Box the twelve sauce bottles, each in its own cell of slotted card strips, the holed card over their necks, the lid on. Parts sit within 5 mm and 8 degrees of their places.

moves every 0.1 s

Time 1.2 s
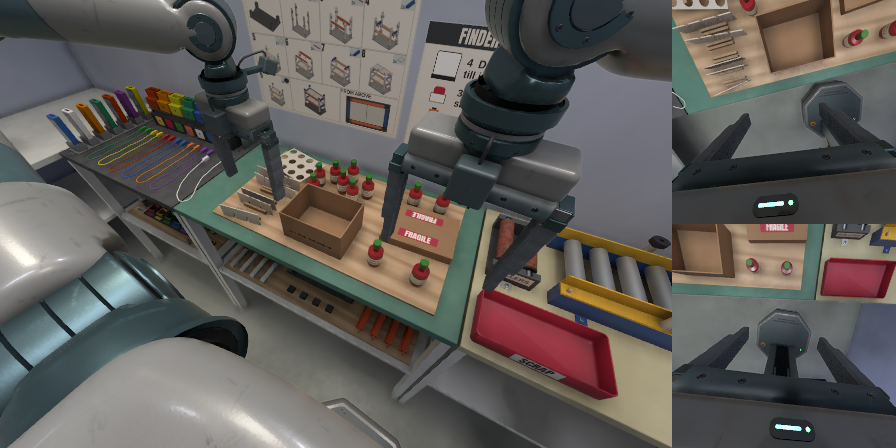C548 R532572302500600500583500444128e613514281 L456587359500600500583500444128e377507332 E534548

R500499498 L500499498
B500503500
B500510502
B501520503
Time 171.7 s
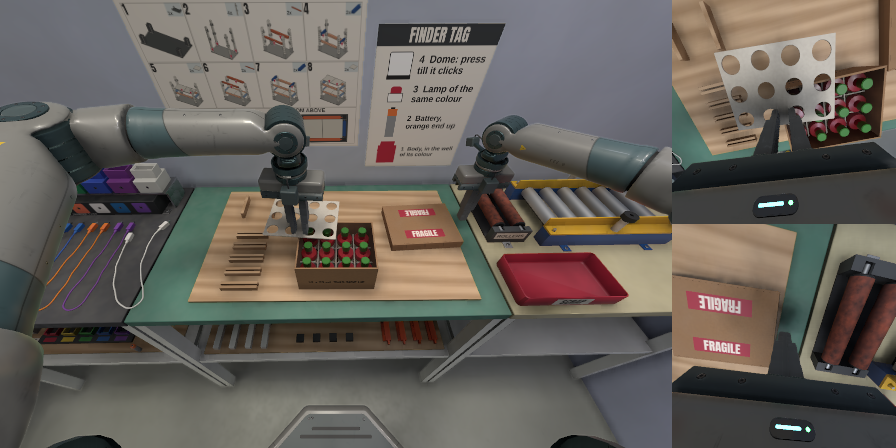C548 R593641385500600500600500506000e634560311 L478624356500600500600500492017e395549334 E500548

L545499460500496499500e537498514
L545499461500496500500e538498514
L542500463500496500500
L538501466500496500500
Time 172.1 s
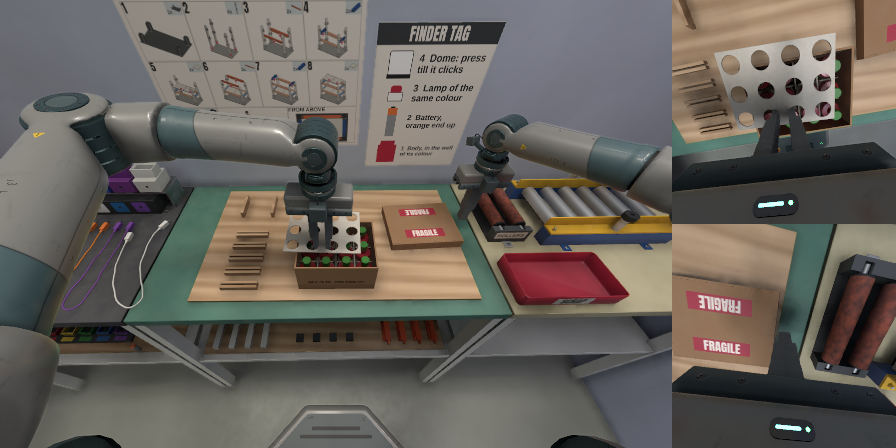C548 R593641385500600500600500506000e634559311 L492624345500600501600500497017e406548339 E500548

L529502474
L520502481499498499500
L511502489
hold
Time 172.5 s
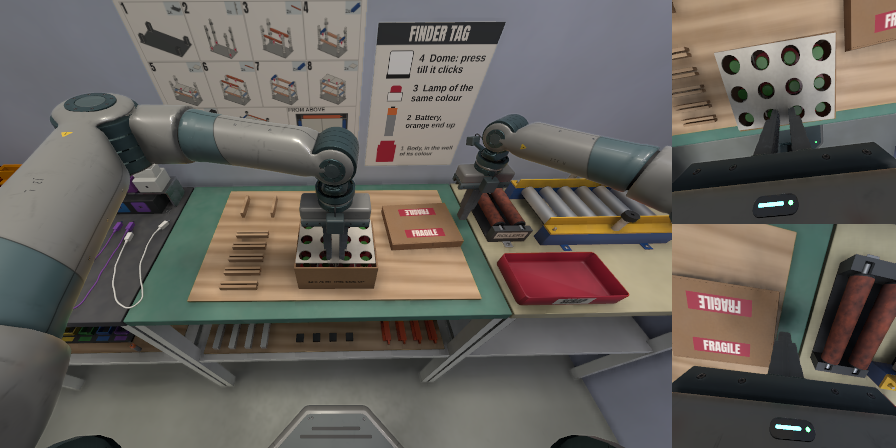C548 R593641385500600500600500506000e634559311 L499625339500600500600500499017e414549341 E500548

hold
hold
hold
L499500499501499500500
L499502499500499501500
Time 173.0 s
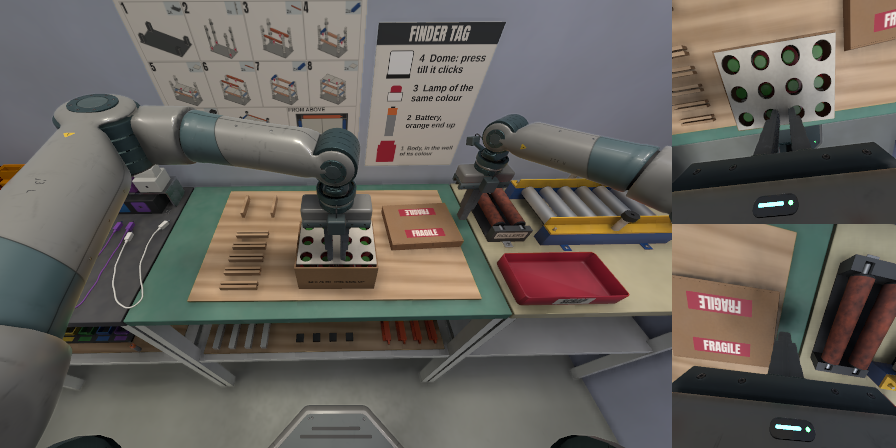C548 R593641386500600500600500506000e634559311 L499625339500600500600500500017e414549341 E500548

L499503499497499501500
L499503499493500501500
L498502499490500500500
L499501499488500500500
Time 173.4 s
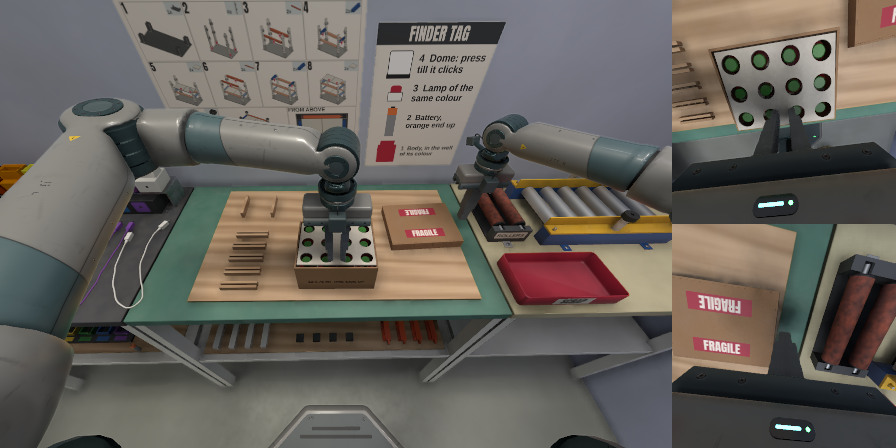C548 R593641386500600500600500506000e634559311 L499626339499600492600501500017e415551341 E500548

L499500499488500499500
L499499499489500499500
L499498499491500500500
L499498499493500500500
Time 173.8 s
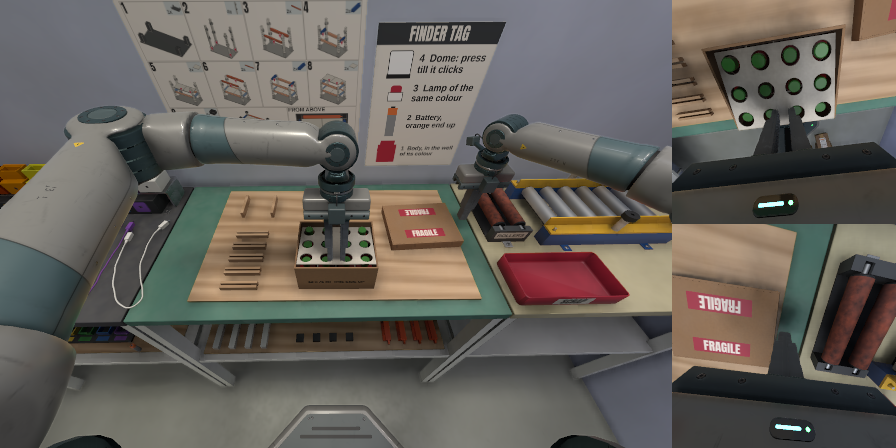C548 R593641385500600500600500506000e634559311 L499626339500598481600500500017e415554341 E500548

hold
hold
hold
hold
L499499499500500500510
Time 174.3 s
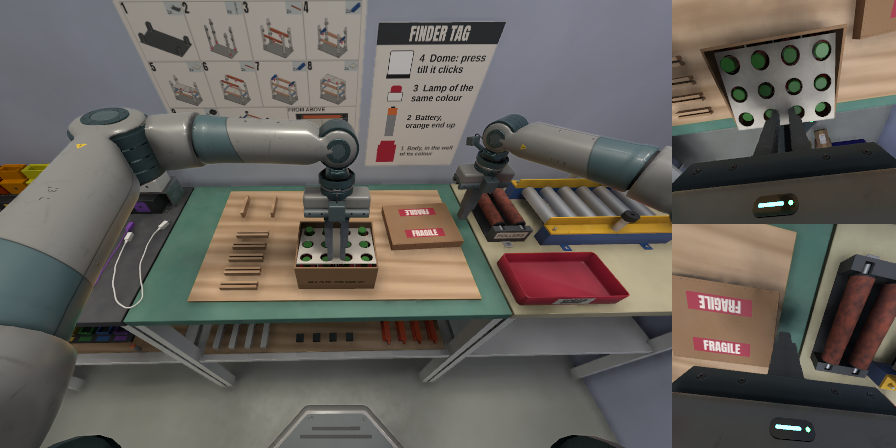C548 R593641385500600500600500506000e634559311 L499626339500598478600501500017e415554341 E500548

L499499499500500500508
hold
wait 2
L499495499
L501490502
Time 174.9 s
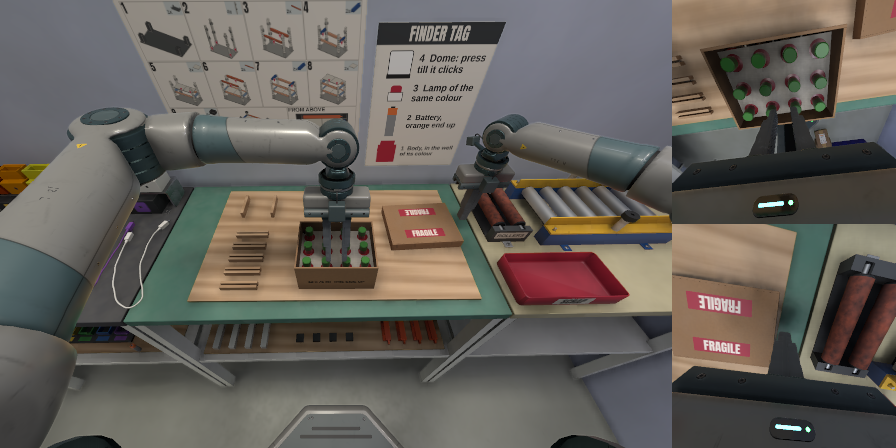C548 R593641385500600500600500506000e634559311 L499626339499598478600501500025e415554341 E500548

L509487513502499500500
L520487528504499500500
L530490542507498500500e535489506
L537494551508498500500e543490506
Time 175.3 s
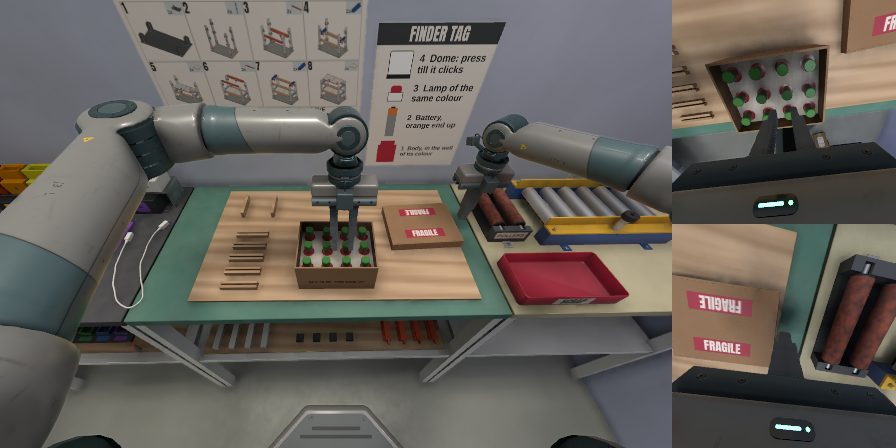C548 R593641386500600500600500506000e634559311 L504622346500598481600501501025e421552342 E500548

L540497556509498500500
L542499558510498500500
L542502559510498500500
L541507558510498499500
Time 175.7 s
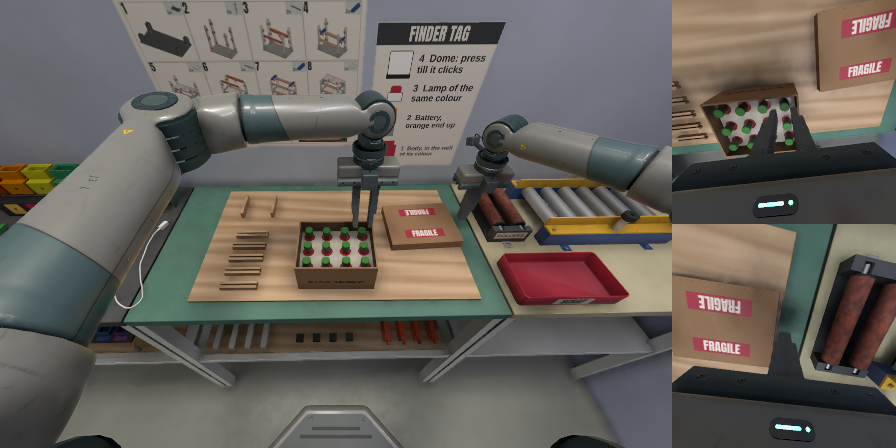C548 R593641385500600500600500506000e634559311 L517622364499599490600501503025e437550344 E500548

L536520552510498499500
L530533544509498499500
L521542531e536523496
L513543520505499500500
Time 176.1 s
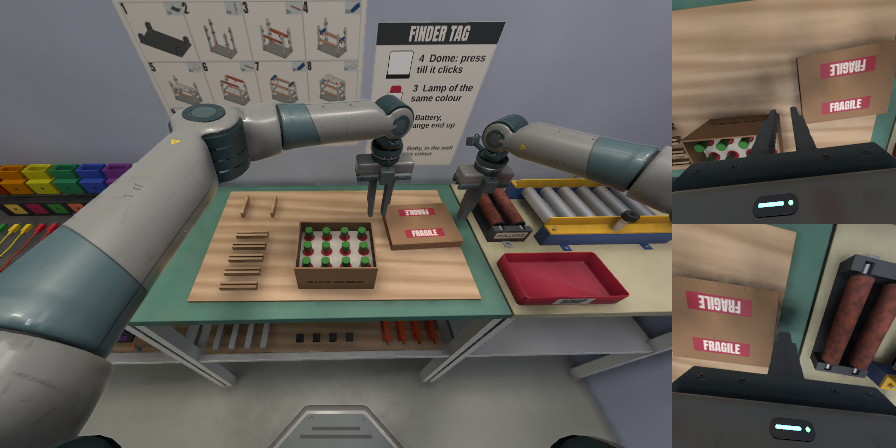C548 R593641385500600500600500506000e634559311 L528630378500600497600500506025e451555343 E500548

L506535510
L502526504
L500514501
hold
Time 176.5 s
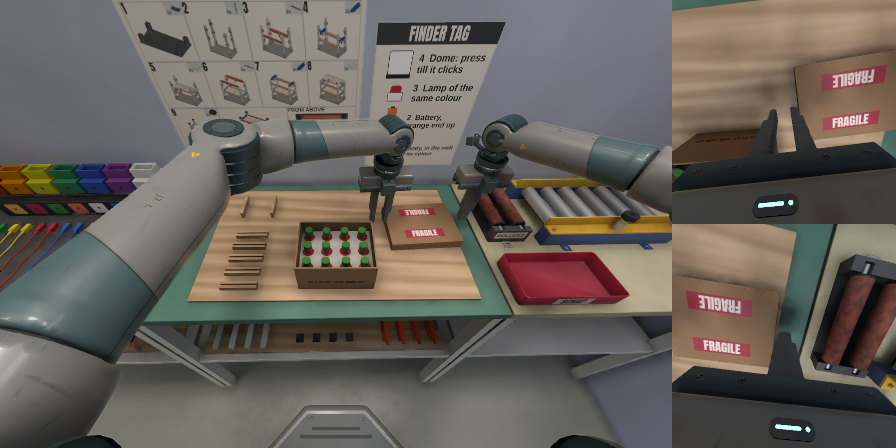C548 R593641385500600500600500506000e634559311 L530640381500600500600500506025e455559342 E500548

hold
hold
hold
R499503499 L499504499500500500475
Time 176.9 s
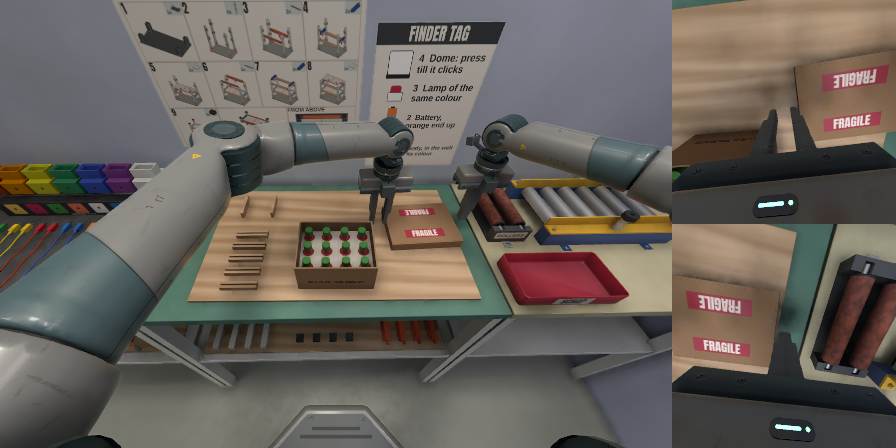C548 R593641385500600500600500506000e634559311 L530641381500600500600500506025e454560342 E500548

R499508499 L500509499
R498516499 L504517499
R497521499 L509521499
R495520498 L512520499
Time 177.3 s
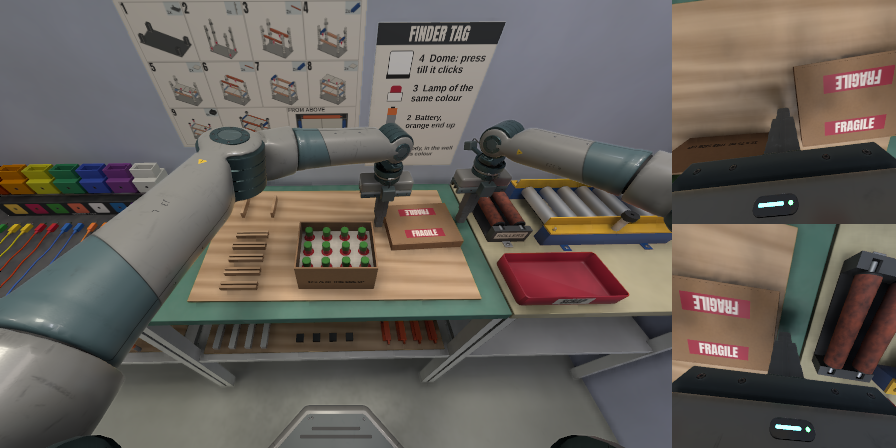C548 R593645385500600500600500506000e633561312 L531645382500600500600500506000e457563341 E500548

R493515498 L513515499
R493508498 L510508500
R493503498 L508503499
R495500499
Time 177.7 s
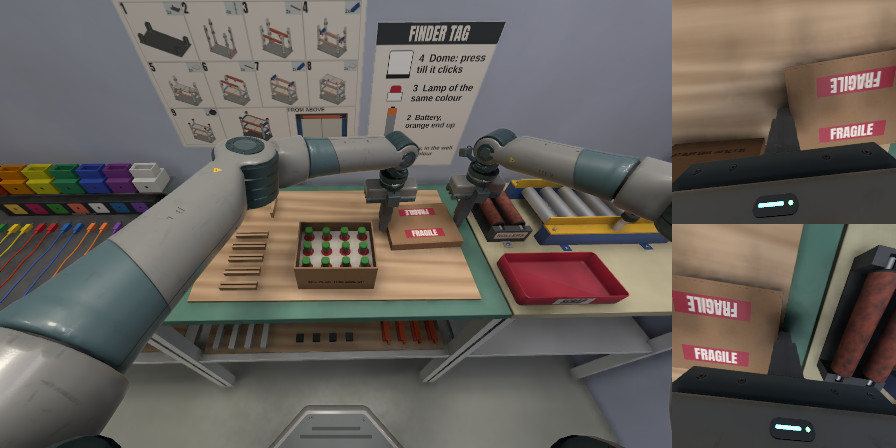C548 R591649385500600500600500506000e632563312 L535649382500600500600500506000e461566340 E500548

hold
hold
hold
R497495499 L501495499
R497490499 L501491499
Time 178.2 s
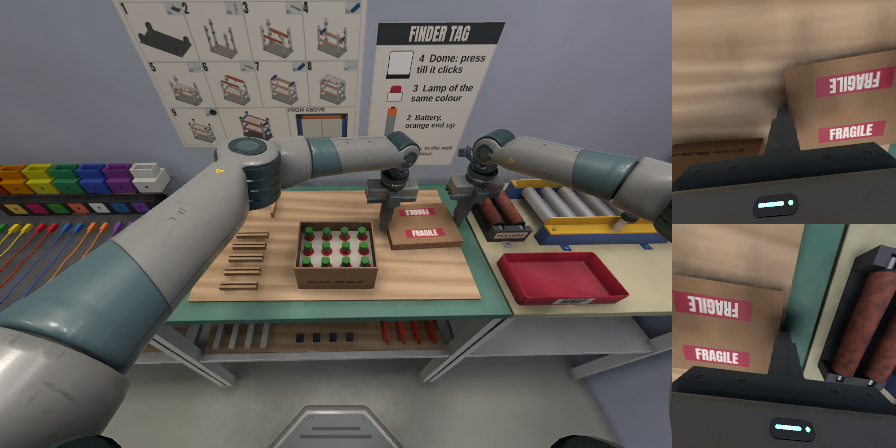C548 R591649385500600500600500506000e632563313 L535649382499600500600501506000e462566340 E500548

R497480499 L501481499
R497470499 L501471498
R497460499 L501460498e499477502
R497452499 L501451498500500499500e498472502
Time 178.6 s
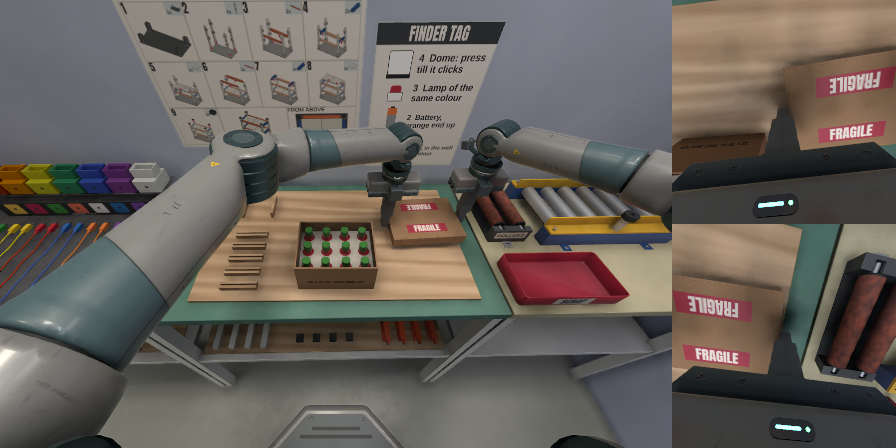C548 R591642385501600500600499506000e633560312 L535642382499600500600501506000e461562341 E500548

R497447499 L500446498e499470502
R494445497 L498445497e496470502
R483451491e500484502 L487451491e482473504
R470461484e497484503 L473461485e465477505
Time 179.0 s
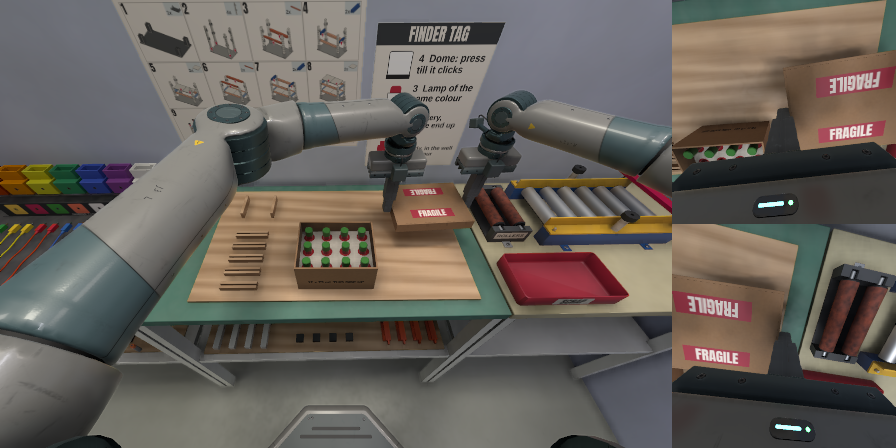C548 R590626385501600500600499506000e634553312 L534627381499600501600501506000e458552342 E500548

R457475477500501501500e494489506 L461474479500501499500e451485506
R450485473 L453485475e444492505
R446493470 L449493473499502499500e443496503
R445496469499501501500 L448497472e442496500
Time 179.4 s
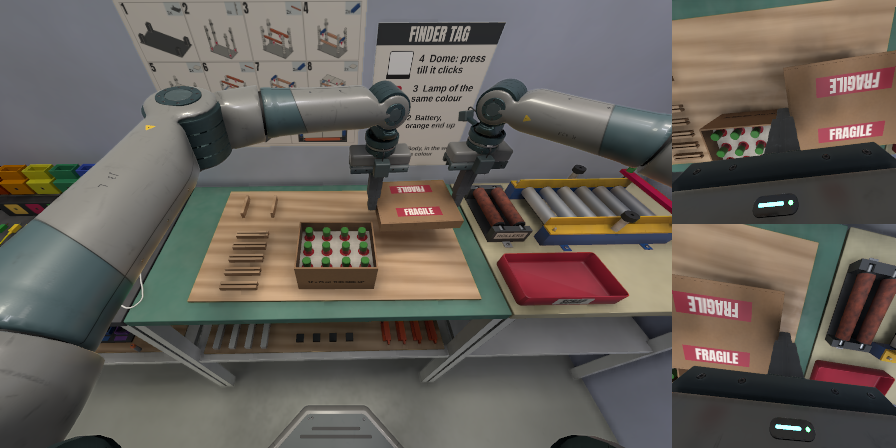C548 R577621378501600501600499505000e633550313 L521620375500600501600500505000e441548343 E500548

R444498469499502501500 L448498472499502500500e442497497
R444498468 L447498472
R443498468 L447498471499502500500
R443498468500501501500 L447498471
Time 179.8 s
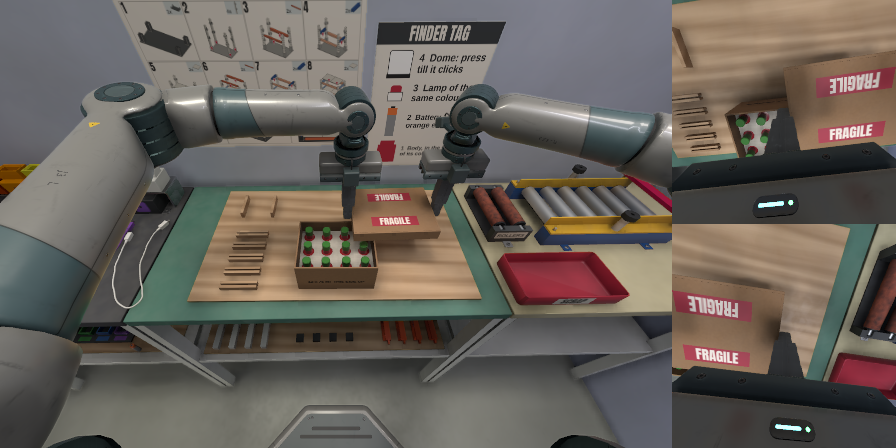C548 R560620368501600500600499503000e628550317 L504620367500600501600500503000e423546342 E500548

R443499469500501501500 L447498471499502499500
R444499469500502501500 L447498472
R444499469e469499522 L447498472
R445499469 L448499472499502500500
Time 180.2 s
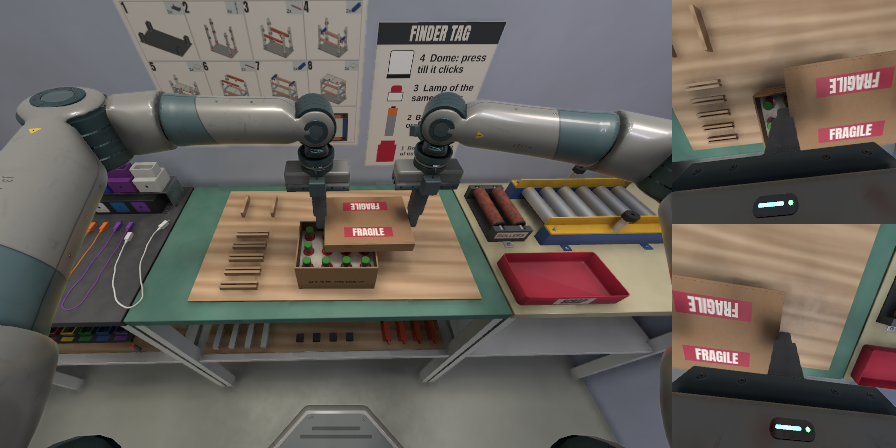C548 R544620359501600500600499501000e620550323 L487620359500600501600500502000e405546338 E500548

R449500472500501501500 L453500474
R455502475 L459502477e461500483
R467505481500501501500 L471505483
R479506488 L482506489
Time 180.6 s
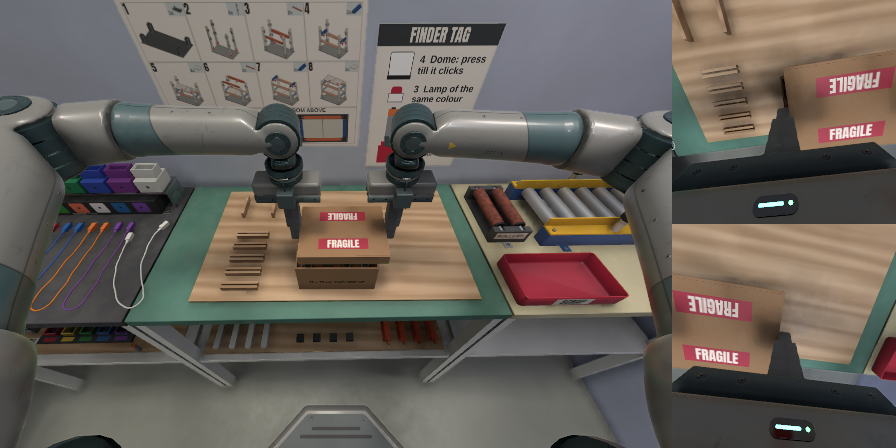C548 R530622352501600500600499500000e612551329 L474622352500600500600500500000e392547333 E500548

R488505493 L492505494
hold
hold
hold
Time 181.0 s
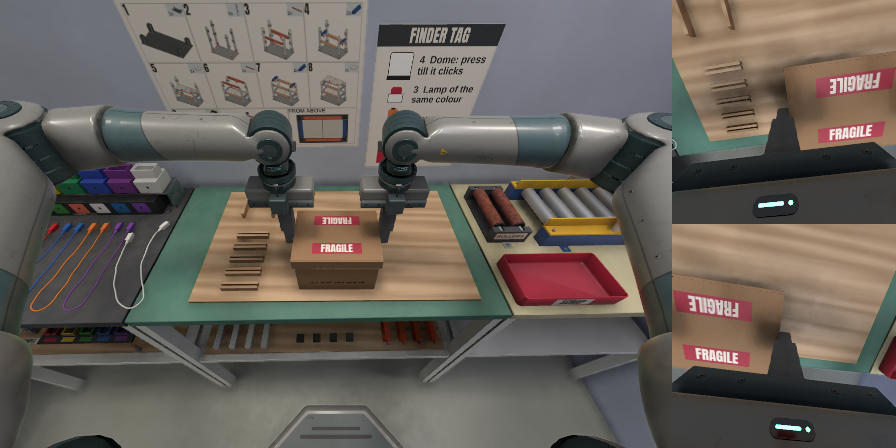C548 R528623350501600500600499500000e610552330 L471623351499600500600501500000e389548332 E500548

L501499498
hold
R498500499
R498501499 L502501498
R498504499 L502503497
R498507498 L502507497
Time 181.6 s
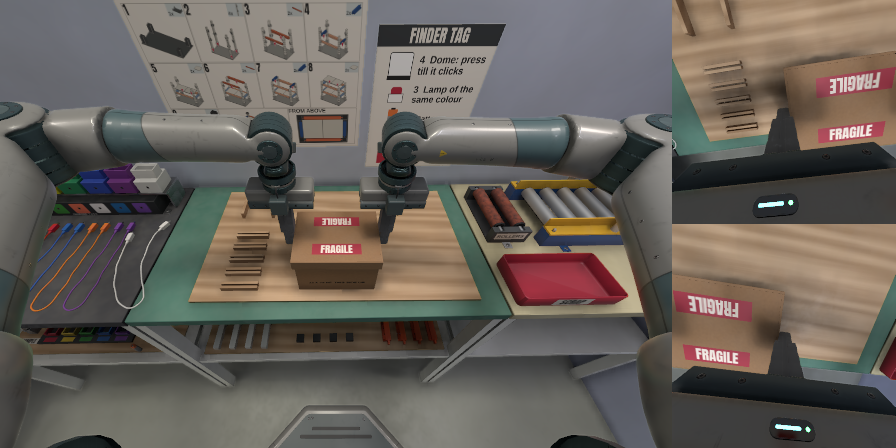C548 R527624350500600500600500500000e610552330 L471624351499600500600501500000e389548332 E500548

R498511498 L502511498
R498515498 L502515498
R498517499 L502517499
R498517499 L502517499
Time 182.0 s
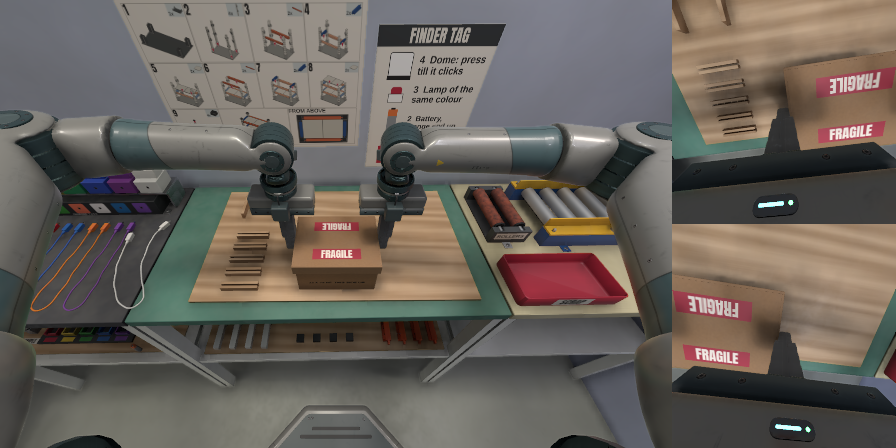C548 R528629350501600500600499500000e609555330 L471629350499600500600501500000e390551332 E500548

R498514499 L501514499
R498510499 L501510498
hold
R498502499
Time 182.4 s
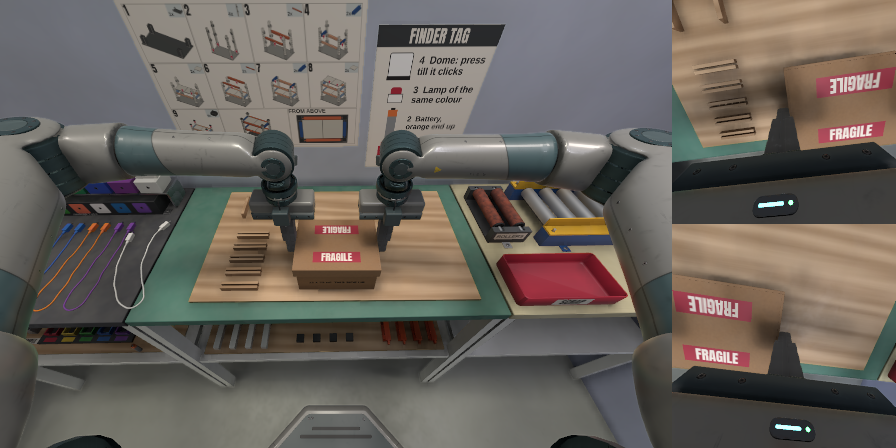C548 R527632351500600500600500500000e609557331 L471632351500600500600500500000e389553332 E500548

hold
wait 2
R502500499 L498500499
R505497499 L495496499
R509488499 L491487499
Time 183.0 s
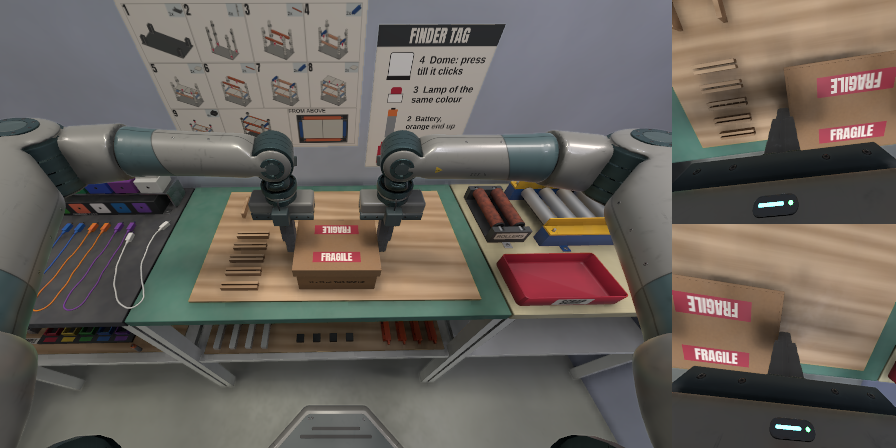C548 R528632350500600500600500500000e610557330 L471632350500600500600500500000e389554332 E500548

R512476499 L488476499
R513468498 L487468498
R512466498 L488466498
R509472499 L491471499
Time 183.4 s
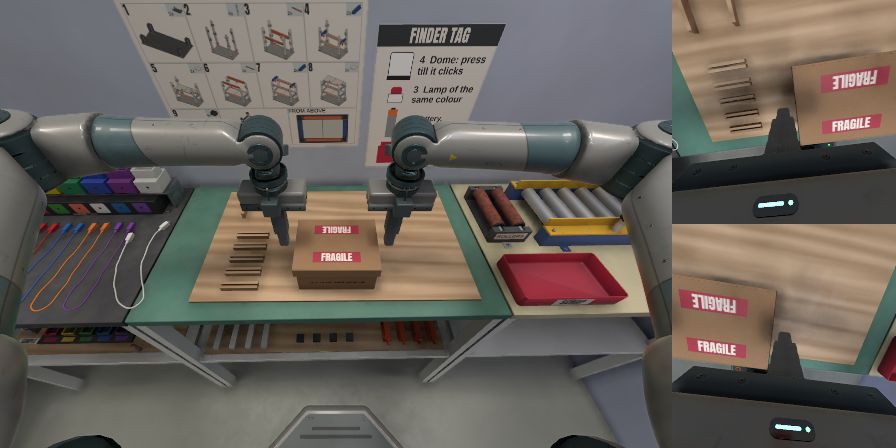C548 R532624350500600501600500500000e614553328 L467624350500600500600500500000e385549329 E500548

R507479499 L494480499e494485496
Re501492499 L496488499e498491498
R501493499
hold
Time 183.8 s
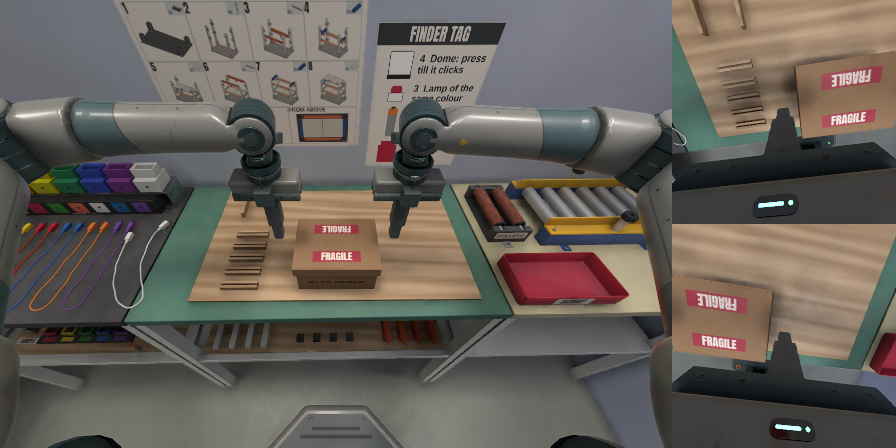C548 R533618350500600500600500500000e615549327 L465618350500600500600500500000e384545328 E500548

hold
R500499499
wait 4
R501500499
hold
hold
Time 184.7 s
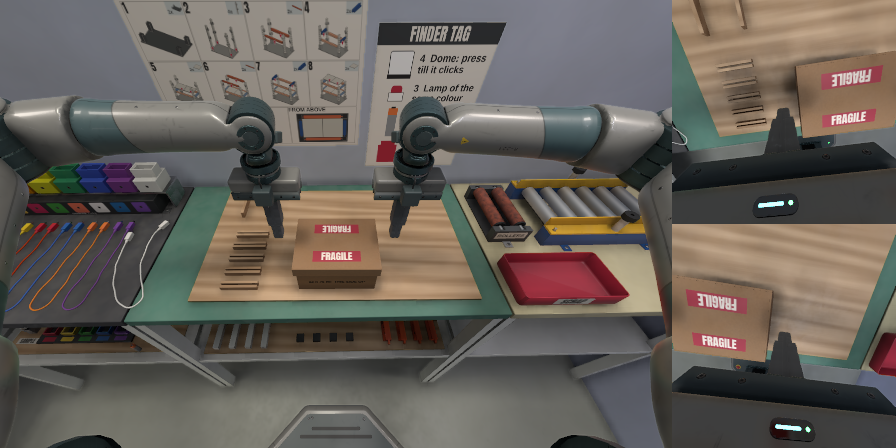C548 R533618350500600500600500500000e615548327 L465618350500600500600500500000e384544328 E500548

hold
R504495499500500500540 L496495499501500500540
R509489499500500500540 L490489499501500500540
R520479499500500500540 L480479499500500500540
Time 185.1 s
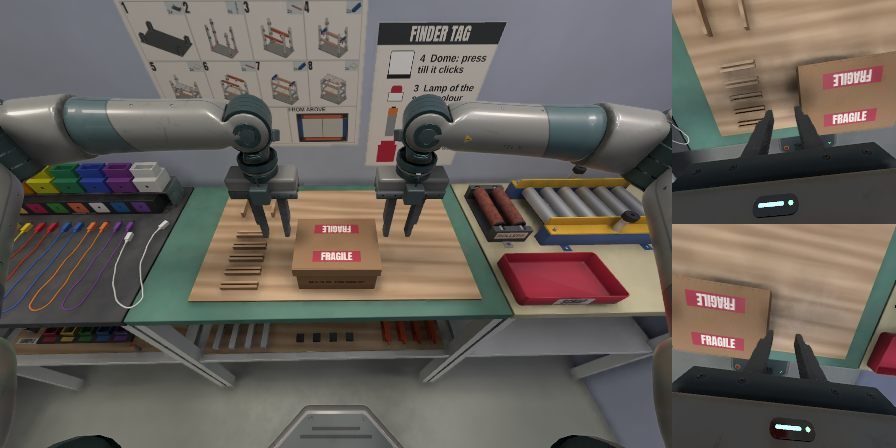C548 R535616350500600500600500500049e616548326 L464616350500600500600500500050e383544327 E500548

R528470498500500500540 L472470499500500500540
R533466498500500500540 L468466499500500500540
R532467498500500500540 L469467498500500500540
R525474499500500500538 L475474498500500500538
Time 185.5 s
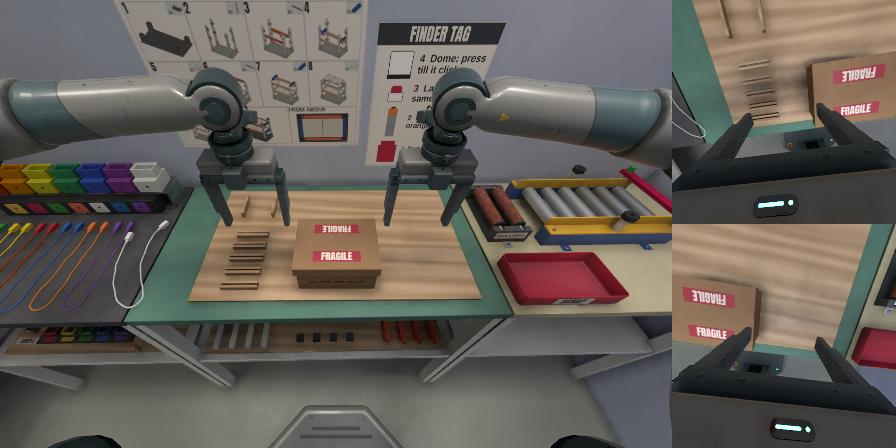C548 R545606350499600500600501500127e624543321 L454606350500600500600500500128e375540322 E500548

R518481499 L482481499
R511489500 L490489499
hold
hold
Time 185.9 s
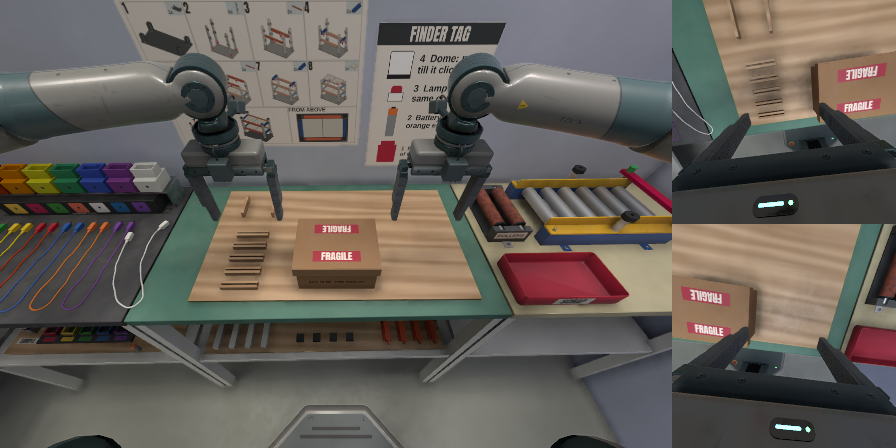C548 R548603350499600500600501500127e627541318 L451603350500600500600500500128e372538319 E500548

L499499499
hold
hold
hold
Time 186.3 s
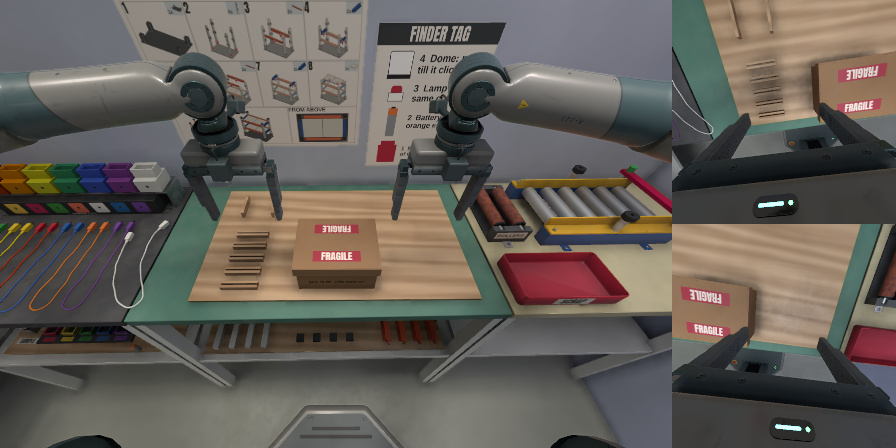C548 R548603350500600500600500500127e627541318 L451603350500600500600500500128e371538319 E500548

L500499499
hold
hold
hold
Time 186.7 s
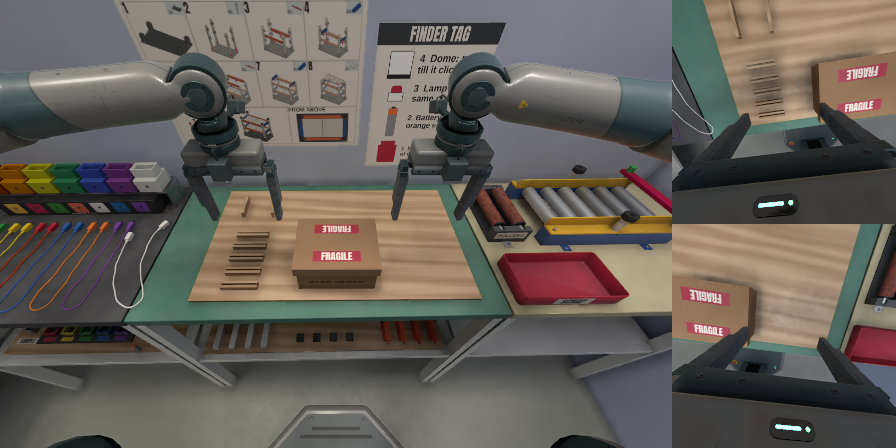C548 R548603350500600500600500500127e627541318 L451603350500600500600500500128e371538319 E500548

done
